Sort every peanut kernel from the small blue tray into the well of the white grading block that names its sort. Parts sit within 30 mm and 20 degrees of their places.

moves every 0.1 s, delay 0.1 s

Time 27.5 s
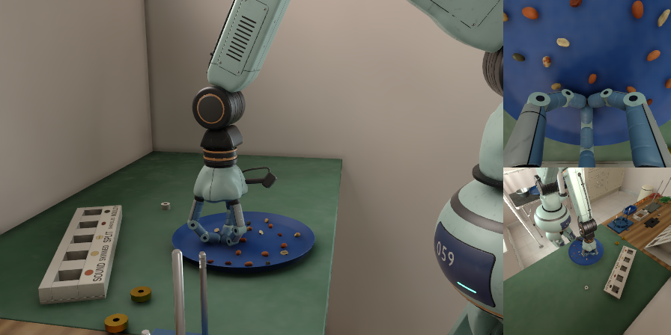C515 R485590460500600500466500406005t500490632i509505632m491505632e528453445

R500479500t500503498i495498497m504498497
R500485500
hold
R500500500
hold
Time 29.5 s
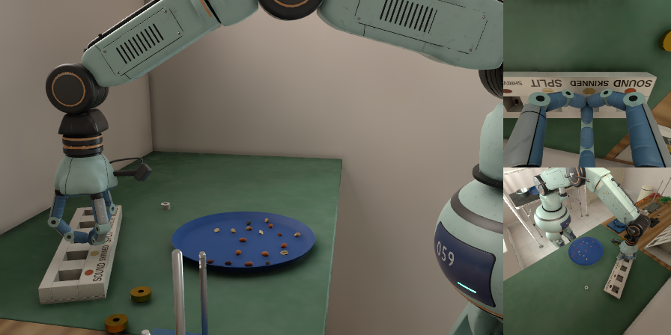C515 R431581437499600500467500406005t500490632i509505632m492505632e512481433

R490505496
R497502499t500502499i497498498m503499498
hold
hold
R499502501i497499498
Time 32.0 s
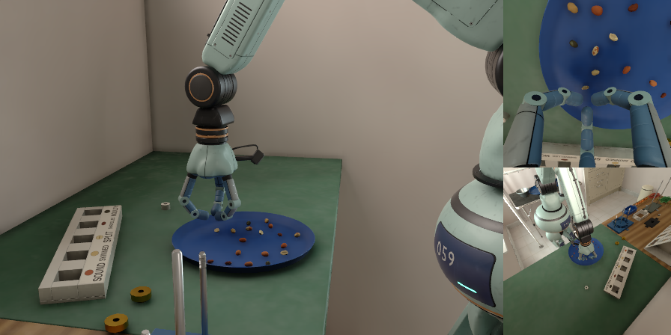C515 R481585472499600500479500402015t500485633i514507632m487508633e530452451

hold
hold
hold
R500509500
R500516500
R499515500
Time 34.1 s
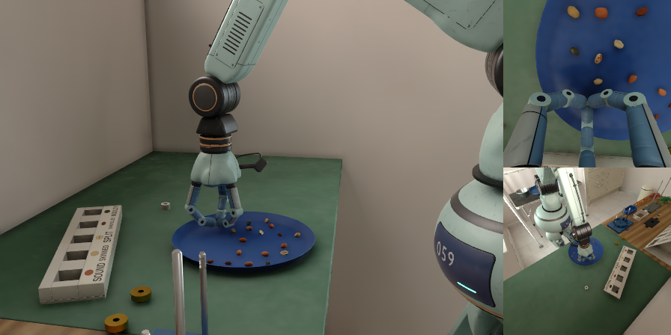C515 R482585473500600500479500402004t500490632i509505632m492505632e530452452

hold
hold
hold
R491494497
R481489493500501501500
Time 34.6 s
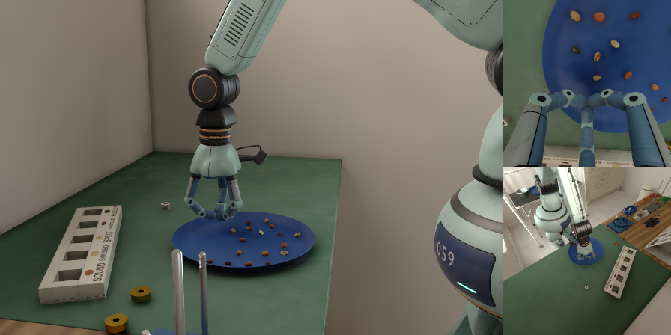C515 R482583473500600500479500402004t500491633i509505632m492505632e530452451

R469489488500502502500
R460492485500503502500
R455496484500503502500
R453499483500503502500
R452500482500503502500
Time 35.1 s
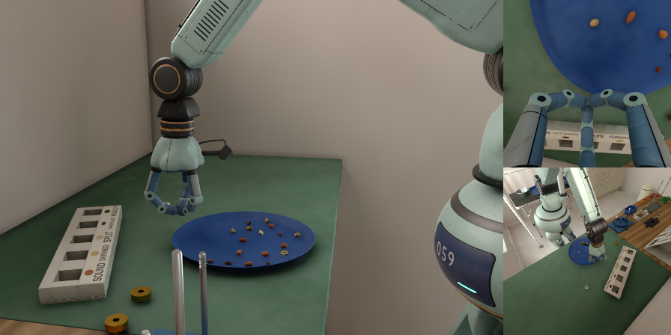C515 R459579465497600501474500403004t500491633i509505632m492505632e524459447

R453500483500503503500
R454501484499503503500
R454502483499503503500
R455504484500504503500
R459506485t500501499i500500501m501498499
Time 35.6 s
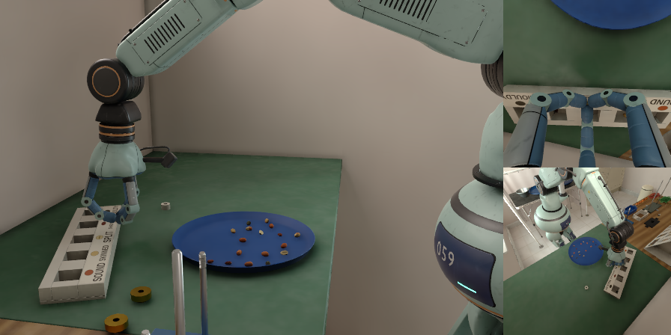C515 R434580456493600501468499405004t500491633i509505632m492505632e514477442

R470508489500502502500
R480508493
R490505497t500502499i499499499m502499499
hold
hold
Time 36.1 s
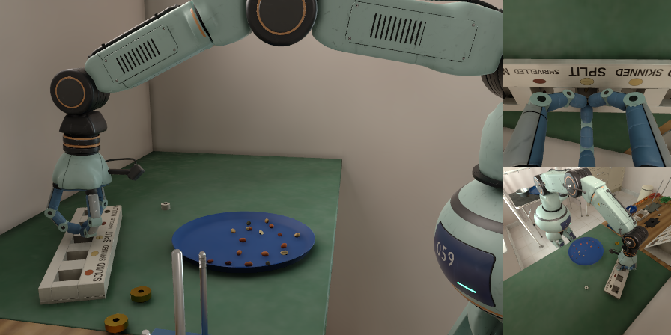C515 R424583452492600501466498406004t500491632i509505633m492505632e510490441

hold
hold
R500503500
R500506500t500501499
Rm501500500
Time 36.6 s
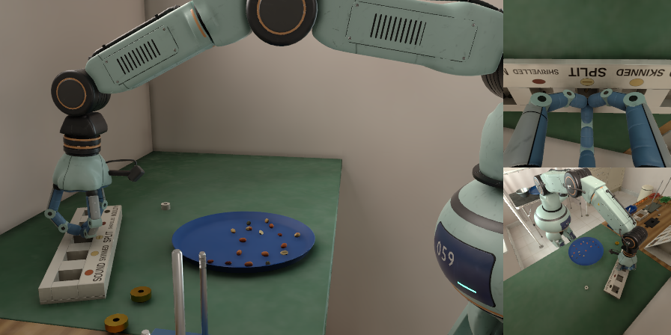C515 R424584453491600501466498406004t500491632i509505633m492505632e510490441

R500500500t500499500i501501500m499501500
R500496500t500496500i503502500m497502500
R502494501t500494500i505503500m495503500
R514491504500500499500t500494500i504502500
R528489508
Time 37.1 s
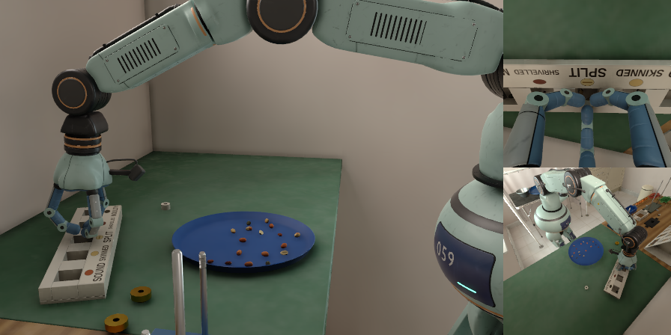C515 R425582453491600501466498406012t500487632i512507632m489507632e510489441

R541490512500500499500
R549494514500500498500
R552497515500500497500
R551499515500500497500
R551500515500500497500
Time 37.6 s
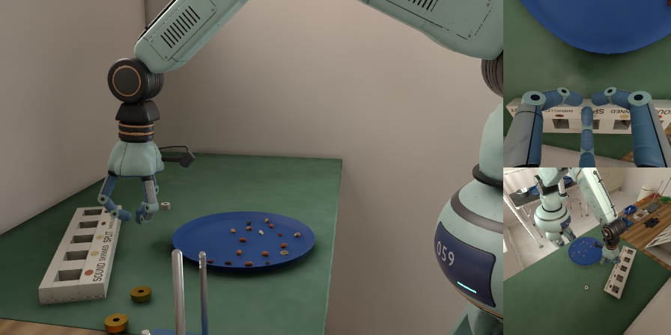C515 R449579459494600501467499406016t500484632i514508633m487508633e519466444

R551500516499501497500
R551501516499501497500
R551503515500500497500
R549506514500500497500
R545510513500501497500
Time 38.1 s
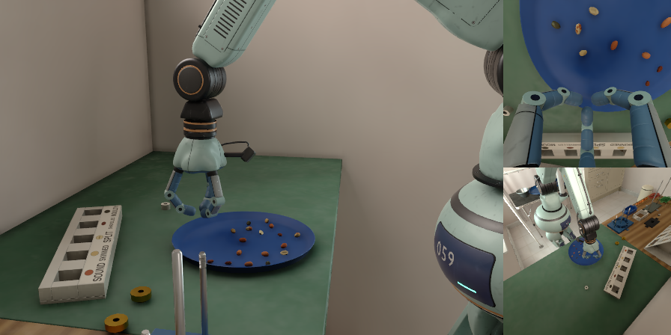C515 R480580468498600500466499406016t500484632i514508633m487508633e531450449

R532513510
R520514506
R509509503
hold
R500500500
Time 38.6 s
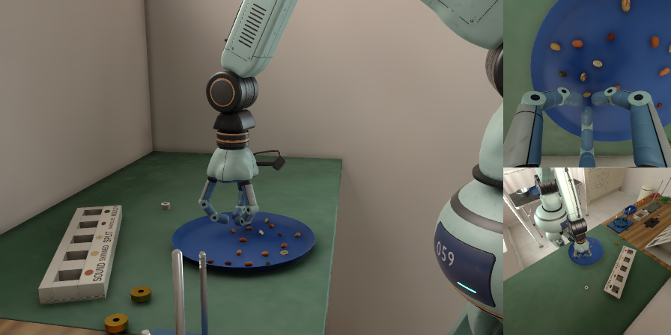C515 R490585471499600500465500406016t500484632i514508633m487508633e532449451

hold
R500501500
R500508500
R500515499t500505500i496498500m504497500
R500514499
R500509500i496498500m504497500
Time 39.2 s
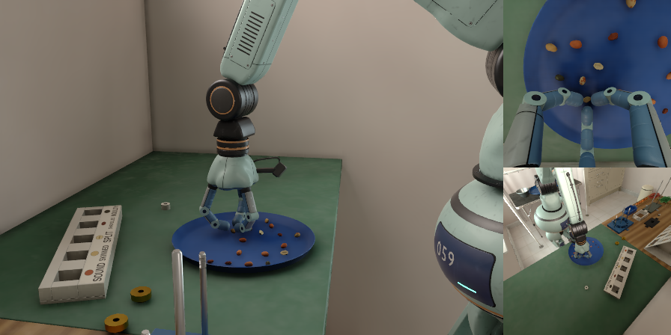C515 R490590471500600500465500406010t500488632i512506633m489506633e530452452

Rt500504500i495498500m505498500
R500501500t500502501i496498500m501500500
Rt500500499i498499498m502499498
Rt500502497i496497495m505497495
R500498500i495497495m506497495
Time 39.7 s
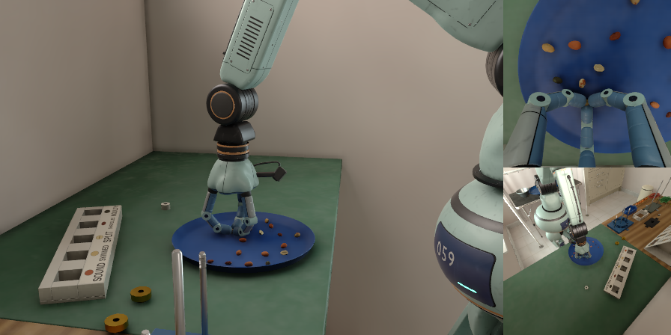C515 R490591471500600500465500406005t500489632i509505632m491505632e529453452

R500493500t500502499i497499498m503498498
R500484500i498499499
R500479500
R500485500
hold
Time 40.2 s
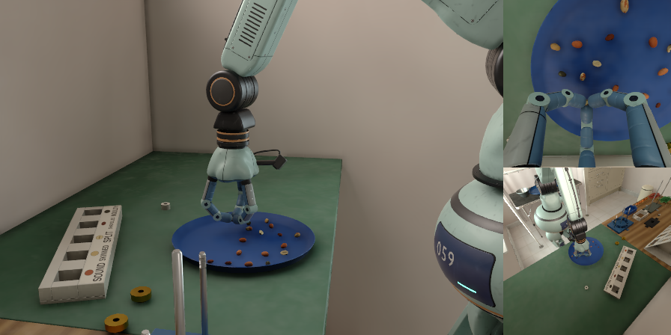C515 R490584471499600500465500406005t500489632i509505632m491504632e532449451

hold
hold
R492495495i497498498
R482490489
R471489483500499500500t500502498m503498498
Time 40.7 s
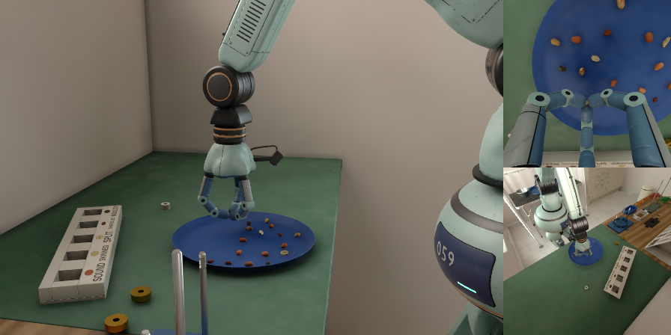C515 R486581469500600500465500406005t500489632i509505632m491504632e533448449

R463492478
R458496475
R457498475m504498498
R457499475500500501500t500503498
R456500475i496498497
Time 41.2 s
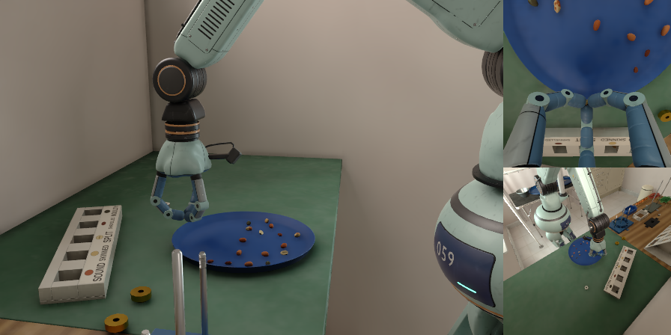C515 R464579456500600500466500406005t500489632i509505632m492504632e525456442

R457500475
R457500474499499501500
R457501475499499502500
R457503475
R459505476
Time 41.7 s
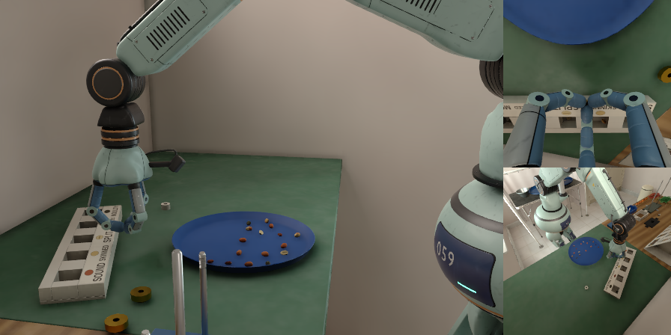C515 R440579443499600500466500406005t500489632i509505632m492504632e515472436

R463506478
R471508484
R482508490
R491505495
hold
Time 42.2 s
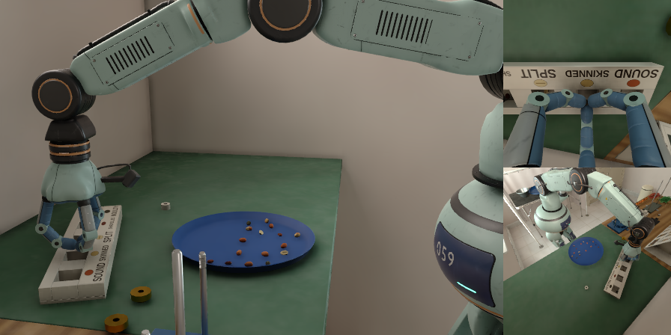C515 R427583435499600500466500406005t500489632i509505632m492504632e510489433

hold
hold
hold
R500503500
R500505500t500502499i497498498m503498498
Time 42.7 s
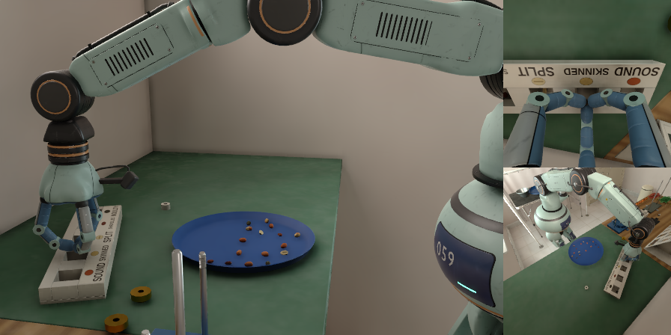C515 R427583435498600500466499406005t500489632i509505632m492504632e510490433

Rt500501499i499499499m501499499
Rt500499500i501501500m499501500
R500497500t500497500i503502500m497502500
R502494501t500496500i503502500m497502500
R514490503t500497500i503502500m496502500
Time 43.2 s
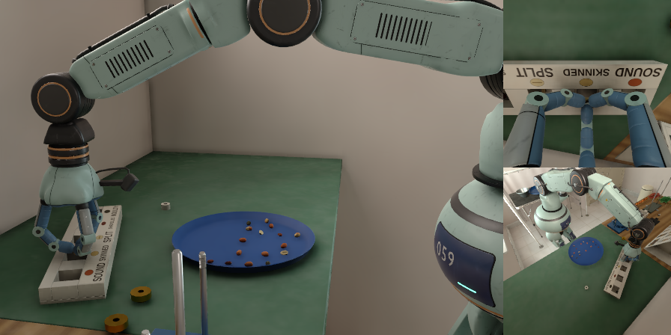C515 R427583435498600500466499406009t500487632i511506632m490505632e510490433

R528489505
R541490507t500499501m498502501
R549494509500501499500i501501501
R552497509
R553499509
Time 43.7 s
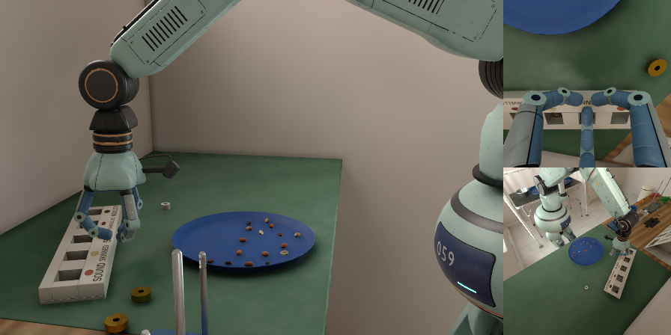C515 R446579439498600500466499406015t500484633i513507632m487508633e517468434

R553500509500501498500
R552500509
R552501509
R552503509501501499500
R549507509
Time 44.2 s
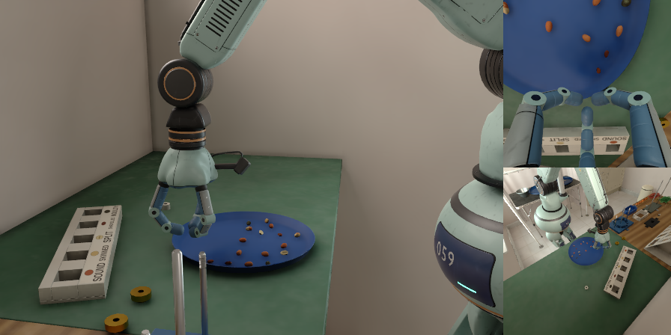C515 R475579443498600500465499406016t500484633i514508633m487508633e529450436

R545510508500501498500
R532513505
R520513503
R509509502
hold
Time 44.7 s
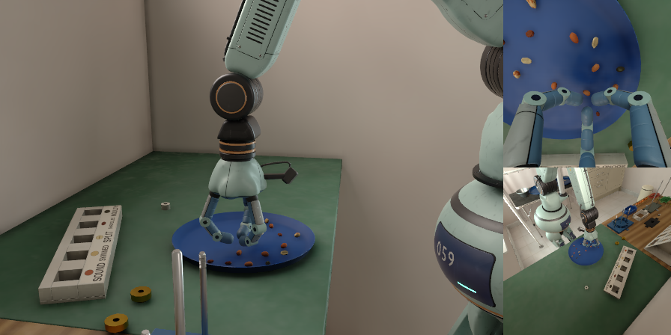C515 R493585446500600500464500407016t500484633i514508633m487508633e533446438

hold
hold
R500508499
R500515500t500505500i496497500m504497500
R499514500
R499509500t500505500i495497500m505497500
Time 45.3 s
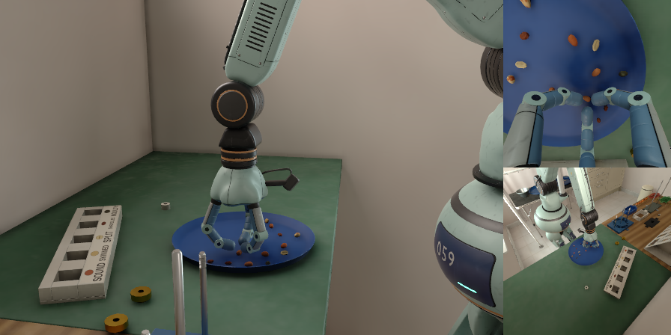C515 R493589446500600500464500407012t500487633i512507633m488507633e530449438

R500504500t500505500i495498500m505497500
Rt500500499i499500499m501500499
Rt500501498i497498497m503498497
Rt500503497i494497495m506497495
R500498500
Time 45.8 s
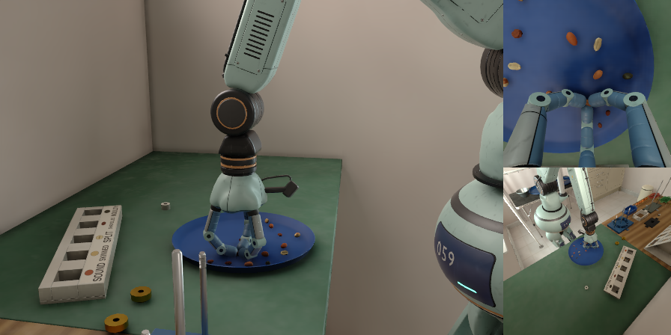C515 R493591446500600500464500407006t500489632i510505633m491505633e530450438

R500493500i495497497m505497497
R500484500
R500479500
R500485500
hold
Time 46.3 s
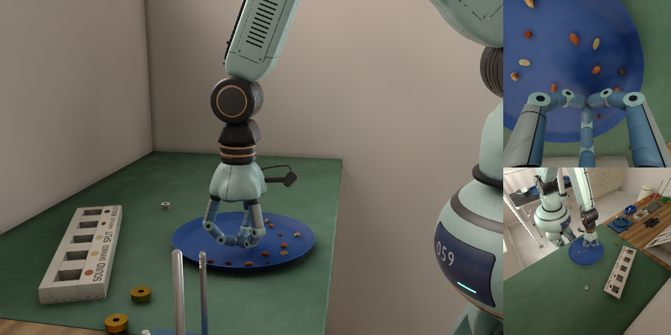C515 R493584446500600500464500407005t500490632i509505632m491505632e534445438

R500500500
R500500500
R499499499
R490494495
R479489490500499500500
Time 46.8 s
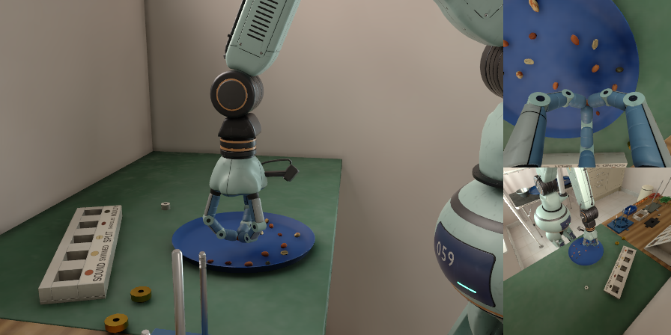C515 R492583446500600500464500407005t500490632i509505632m491505632e534445437

R465489484
R455493480
R451497478
R450498477500499501500
R450499477
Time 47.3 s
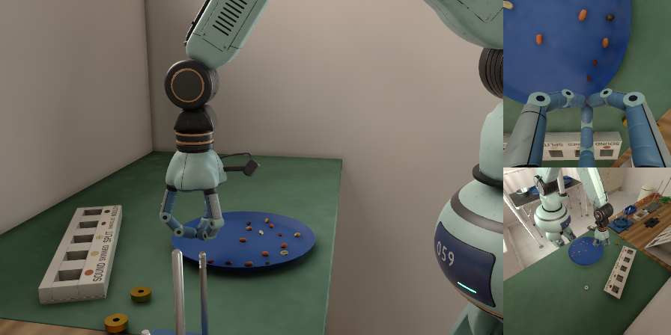C515 R474579438501600500464500407005t500490632i509505632m491505632e529450433

R450500477
R450501477499499500500
R450502477
R452504478
R455506479500499501500
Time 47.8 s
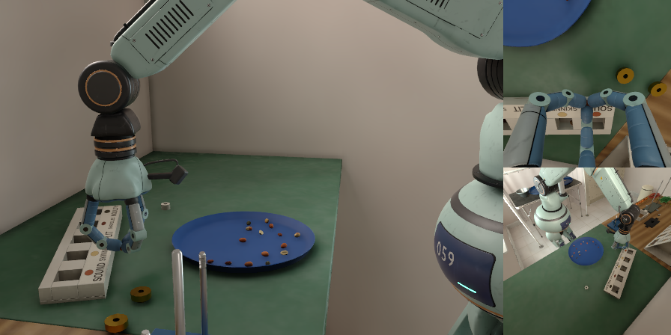C515 R446579425501600500466500406005t500490632i509505632m491505632e518468427

R465508484
R477509490
R488506495
hold
R499499500
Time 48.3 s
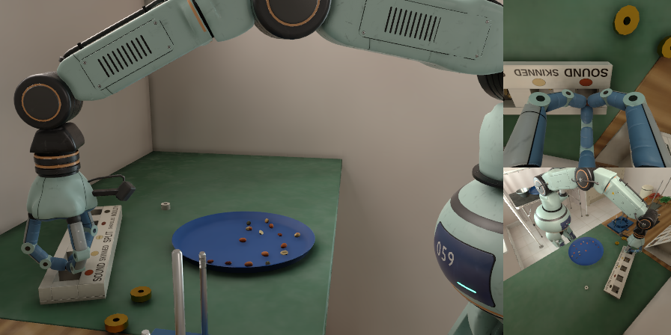C515 R430583418501600500467501406005t500490632i509505632m491505632e510488424

hold
hold
R500503500
R500506500t500502499i496498497m504498497
R500504500t500501500i499499499m501499499
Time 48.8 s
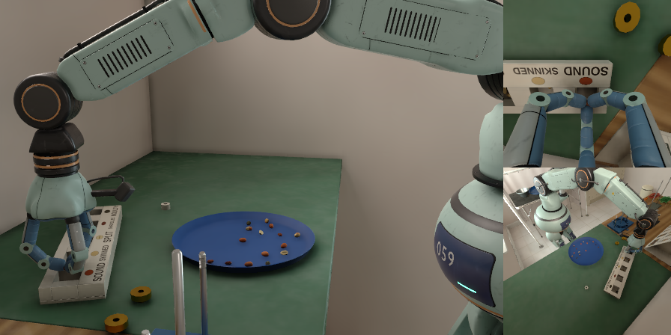C515 R430583418500600500467500406005t500490632i509505632m491505632e510488424

R500500500t500499500i501501500m499501500
R500496500t500497500i503502500m497502500
R502494501t500495500i504502500m496502500
R512491504t500496500i503502500
R525489508500499500500m498502500
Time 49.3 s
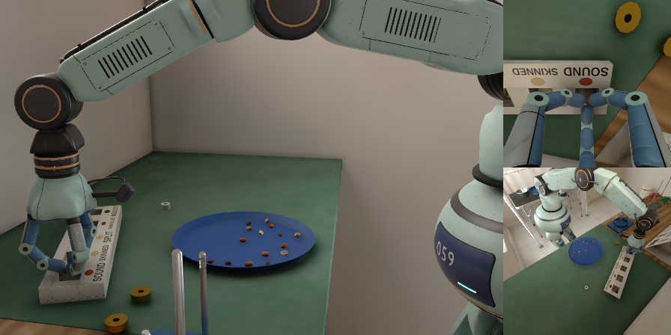C515 R430583418500600500467500406010t500487632i512506632m489506632e511487424

R537491512i501501500
R544494515500499500500
R547497516500498500500i500501500
R548498516
R547499516500499499500
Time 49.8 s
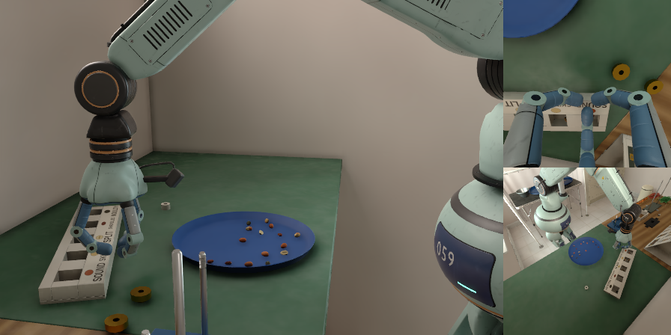C515 R453579425499600500469500405015t500485632i514508632m487508632e522460427

R547500516500499499500
R548502516500498499500
R547503516501498499500
R544507515
R540511513500499499500
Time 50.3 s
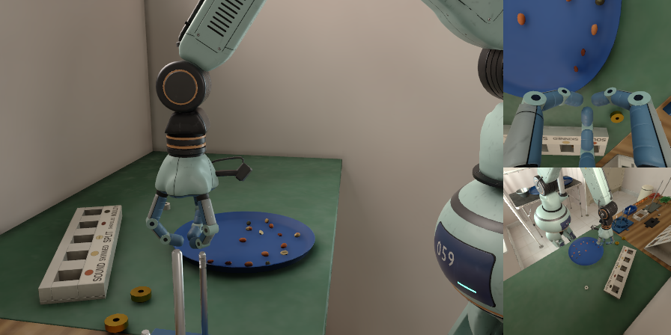C515 R476580433499600500472500404015t500485632i513508632m487508632e530449431

R528513509500499499500
R517512506
R508508502
hold
R500500500
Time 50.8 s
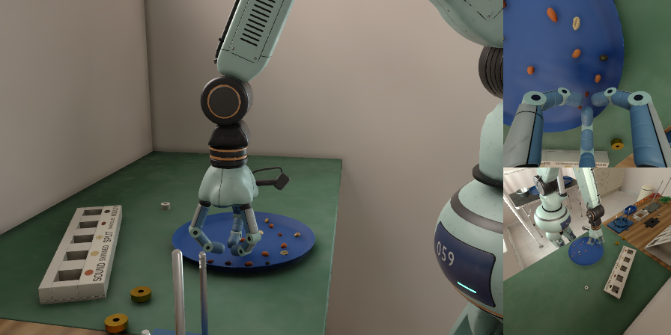C515 R489585437500600500473500404015t500485632i513508632m487508632e532447433

hold
R499501500
R499509501498500500500
R499515502497499501500
R499514502
R500508500499500501500
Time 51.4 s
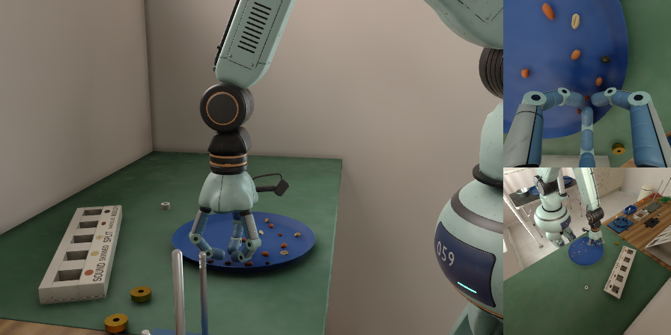C515 R489589438499600497473497404015t500485632i513508632m487508632e529450434

R501504499
R500501500
Rt500499501
Rt500504501i496498500m504497500
hold
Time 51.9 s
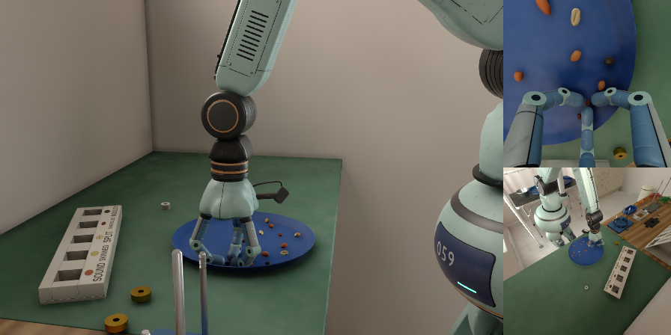C515 R489591437499600497473497404015t500485632i513508632m487508632e529451434

Rt500504500i496498500
Rt500504500i496497500m504498500
Rt500504500i496497500m504498500
Rt500502500i496497500m504498500
Rt500500499i499499499m501499499
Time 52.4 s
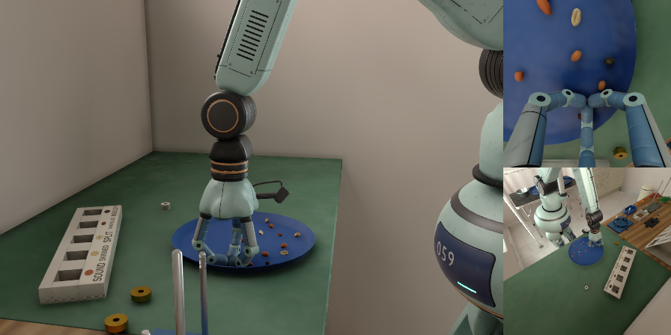C515 R489591438499600497473497404004t500490633i509505633m492505633e529451434

Rt500501499i498499498m502499498
hold
R500498500
R500493500m501499499
R500484500
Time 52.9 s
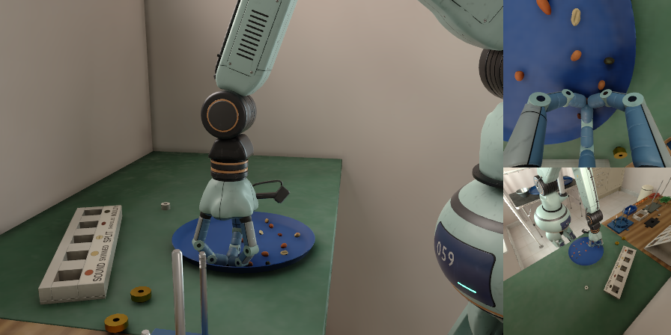C515 R489590437499600497473497404004t500490633i508505633m492504633e529450434

R501479501
R501485501
hold
R500500500500500499500
hold
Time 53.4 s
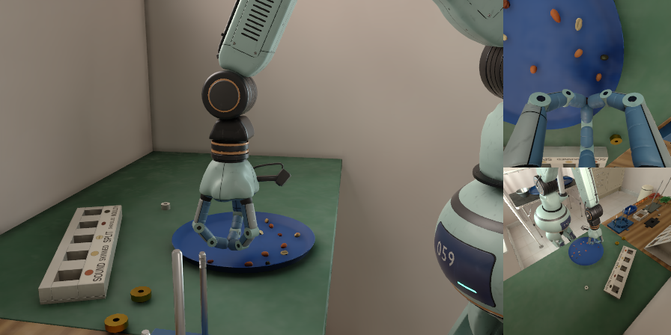C515 R489583438498600497473497404004t500490633i508505633m492504633e533445434

hold
R491495504500500501500
R480489509500501502500
R467489514501501503500
R459493519501502503500t500502498i500498499
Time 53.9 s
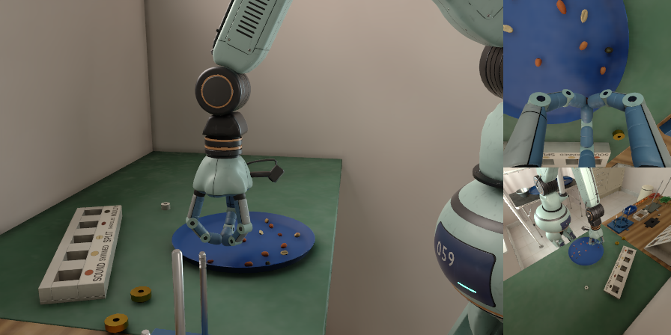C515 R483580440497600497473496404004t500490633i508505633m492504633e532446436

R454496521501502503500
R454498521502501503500
R454499521502501504500
R453500521501502504500
R454500521501502504500
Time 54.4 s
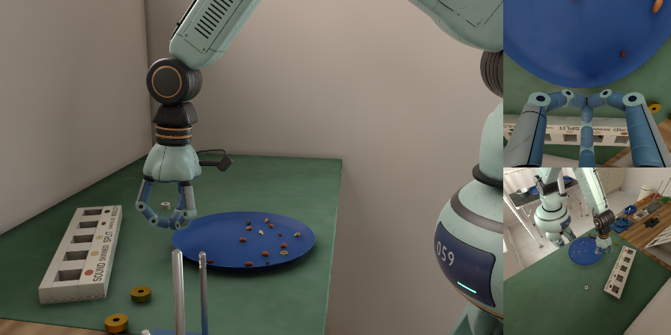C515 R458579452492600500470497405004t500490633i508505632m492504632e524457441

R454500522501501504500
R453501521502501504500
R453502521502502504500
R455504520501502505500
R459506519501501504500
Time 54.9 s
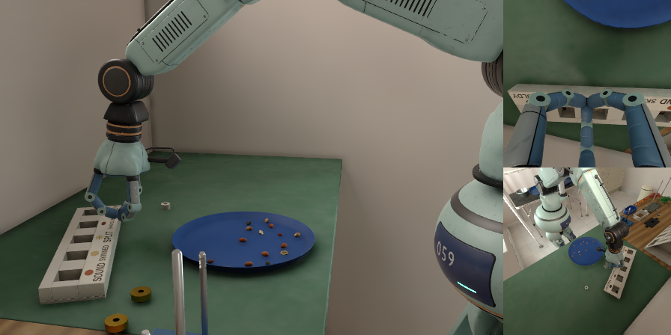C515 R433579464486599502467498406004t500490633i508505632m492504632e515476447

R469508514501500503500
R479508509
R489505505
hold
hold
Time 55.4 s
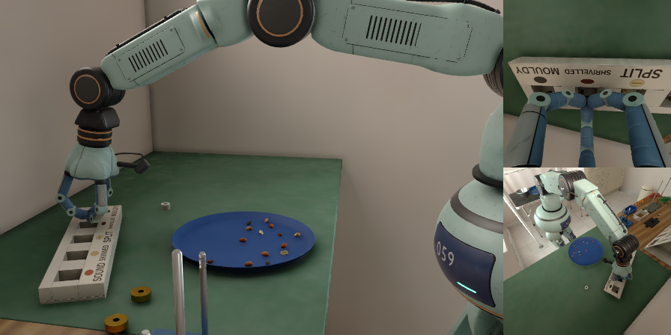C515 R421582470483599503467498406004t500490633i508505632m492504632e511491449

hold
R500503499
R500506500t500501499i500499500
Rm500499500
R500500500t500499500i501501500m499501500
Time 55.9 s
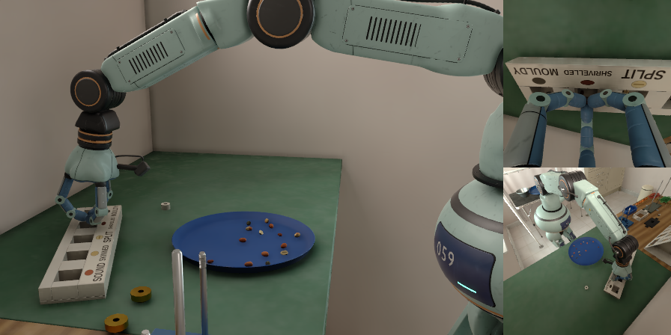C515 R421584470483598503467498406004t500490633i508505632m492504632e511491449

R500496500t500497500i503502500m497502500
R502494499t500494500i505503500m495503500
R513492498500500499500t500496500m495503500
R527490497500501498500
R539491496500501497500
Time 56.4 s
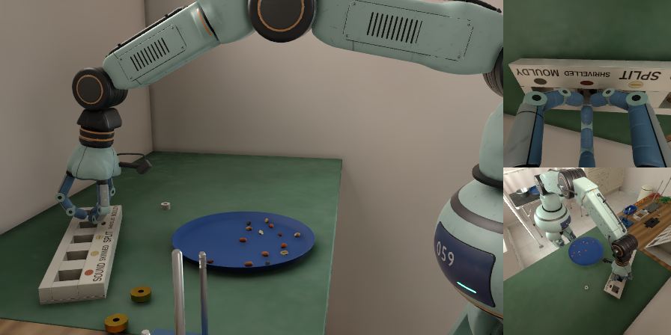C515 R423582469483599503467498406013t500485633i512507632m488507632e512486449

R547494495499500496500
R550497494499500496500
R550498494499500496500
R550499494499500496500
R550500494499500495500
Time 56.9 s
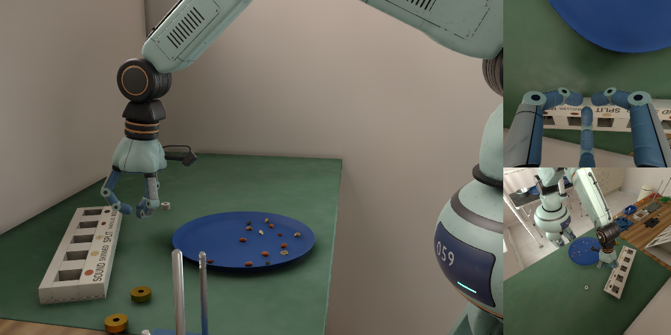C515 R450579466489599502466498406015t500484633i513508632m486508632e523460446

R549500494499500495500
R549501494499500496500
R550502494499500496500
R549503495500501495500
R546507495500501495500
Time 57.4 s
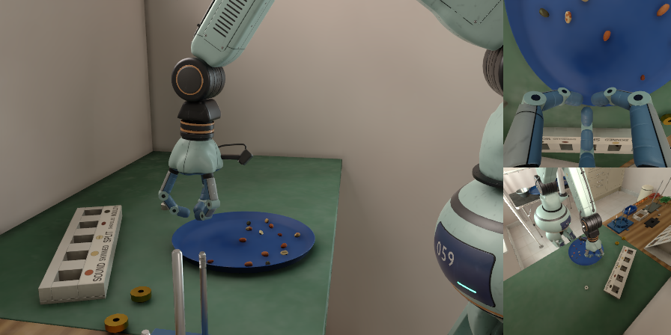C515 R475579463494600501466499406015t500484633i513508632m486508632e531449445

R542510495499500496500
R531512496
R518512498
R508509499500500499500
hold
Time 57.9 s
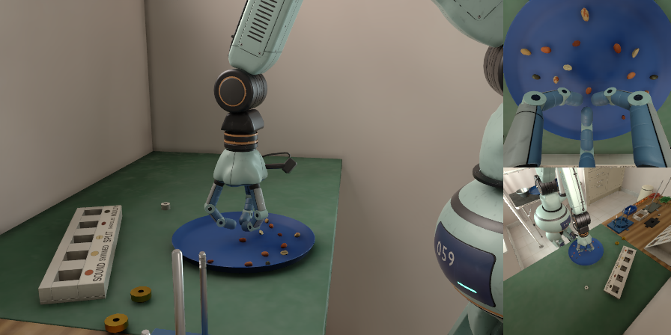C515 R495585460499600500466500406015t500484633i513508632m486508632e534446445

R500500500
hold
R500501500
R499508499
R499515498t500505500i496498500m504498500
R500514499
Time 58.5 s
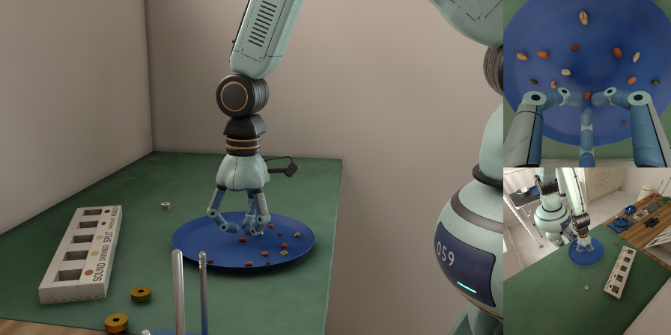C515 R495588460500600500466500406015t500485633i513508632m486508632e532448446

R500509500t500505500i496498500m504498500
Rt500505500i496498500m504498500
R500501500500499500500t500501500i500499500m501500500
Rt500501499i497498498m503498498
Rt500502497i496497496m504497496
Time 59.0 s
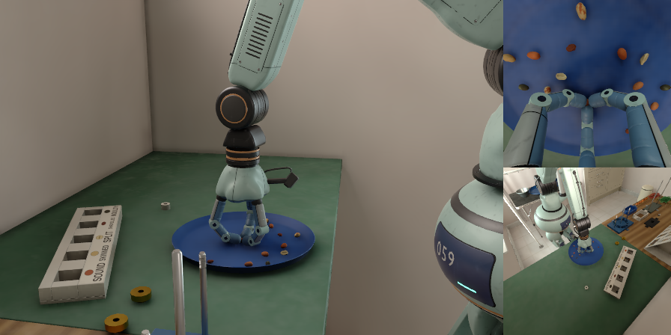C515 R495591460500600500466500406006t500490633i510506633m490506633e530450446

R500498500
R501493500
R501484500
R500479500t500503498i496498498m504498497
R500485500
